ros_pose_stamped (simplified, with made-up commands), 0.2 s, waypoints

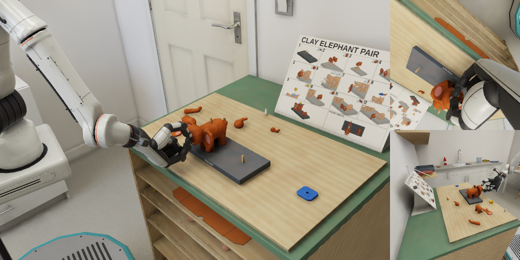R 532 -285 119, 99 16 0, 0 1 -100, 0, tips 25 51 155, 27 77 157, 10 63 89, -14 61 80, -31 59 72. Base. Camera 111 -1172 730, 38 77 -52, 86 -50 -11
pose: {position: {x: 0.5322, y: -0.2851, z: 0.1188}, orientation: {x: -0.536, y: 0.459, z: -0.458, w: 0.540}}
gripper: {position: 0.0000}
thumb: {thumb_x: 0.0251, thumb_y: 0.0512, thumb_z: 0.1548}
index: {index_x: 0.0267, index_y: 0.0773, index_z: 0.1571}
middle: {middle_x: 0.0096, middle_y: 0.0635, middle_z: 0.0891}
ring: {ring_x: -0.0143, ring_y: 0.0609, ring_z: 0.0799}
little: {little_x: -0.0313, little_y: 0.0593, little_z: 0.0725}
base: {forward: 0.0000, left: 0.0000, turn_left: 0.000}

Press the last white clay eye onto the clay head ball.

pose: {position: {x: 0.5331, y: -0.2864, z: 0.1212}, orientation: {x: -0.537, y: 0.458, z: -0.458, w: 0.541}}
thumb: {thumb_x: 0.0267, thumb_y: 0.0610, thumb_z: 0.1508}
index: {index_x: 0.0282, index_y: 0.0680, index_z: 0.1520}
middle: {middle_x: 0.0095, middle_y: 0.0633, middle_z: 0.0899}
ring: {ring_x: -0.0145, ring_y: 0.0610, ring_z: 0.0795}
little: {little_x: -0.0305, little_y: 0.0587, little_z: 0.0733}
base: {forward: -0.0001, left: 0.0000, turn_left: 0.000}
